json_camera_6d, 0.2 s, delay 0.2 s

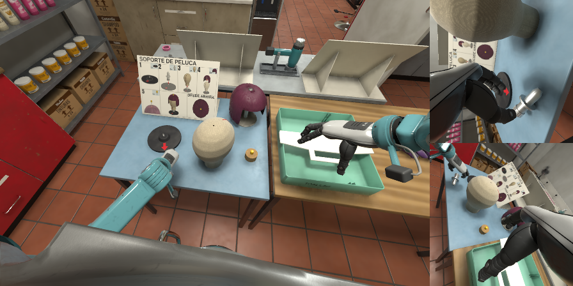R 276 29 455, 0 59 81, -57 -67 48, 96, tips 15 -12 123, 21 106 124, 4 106 125. L -201 84 696, -49 29 82, -44 72 -53, 47, tips 15 -16 124, 22 -78 126, 4 -78 125. Base. Head 10 54. Camera 710, 0 -59 -81
{"right": {"position": [0.276, 0.029, 0.455], "rotation": [-0.823, 0.462, -0.331, -0.568, -0.666, 0.483], "gripper": 0.096, "thumb": [0.015, -0.012, 0.123], "index": [0.021, 0.106, 0.124], "middle": [0.004, 0.106, 0.125]}, "left": {"position": [-0.201, 0.084, 0.696], "rotation": [0.748, 0.624, 0.225, -0.445, 0.724, -0.528], "gripper": 0.047, "thumb": [0.015, -0.016, 0.124], "index": [0.022, -0.078, 0.126], "middle": [0.004, -0.078, 0.125]}, "base": [0.000, 0.000, 0.000], "head": [0.176, 0.941]}

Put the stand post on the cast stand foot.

{"right": {"position": [0.276, 0.029, 0.455], "rotation": [-0.823, 0.462, -0.331, -0.568, -0.666, 0.483], "gripper": 0.096, "thumb": [0.015, -0.012, 0.123], "index": [0.021, 0.106, 0.124], "middle": [0.004, 0.106, 0.125]}, "left": {"position": [-0.201, 0.106, 0.725], "rotation": [0.748, 0.624, 0.225, -0.445, 0.723, -0.528], "gripper": 0.047, "thumb": [0.015, -0.016, 0.124], "index": [0.022, -0.078, 0.126], "middle": [0.004, -0.077, 0.126]}, "base": [0.000, 0.000, 0.000], "head": [0.176, 0.941]}
